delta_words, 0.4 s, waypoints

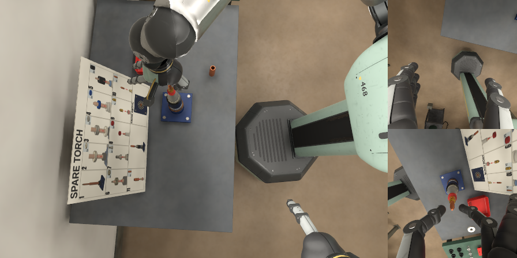R -72 597 209, 1 100 1, -96 1 27, 25, tips 0 -22 145, 23 102 129, 0 20 146, -23 102 129. L 233 535 -179, 0 100 0, -9 0 100, 126, tips 0 76 145, 23 -74 147, 0 -74 147, -23 -74 147. Base. Camera 880, 0 99 14, 100 0 0

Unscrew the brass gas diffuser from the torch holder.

R down 33 away 1 tipaway 0 close 11t500506500i500500500m500494500r500500500 L away 1 tipaway 0 B500500500
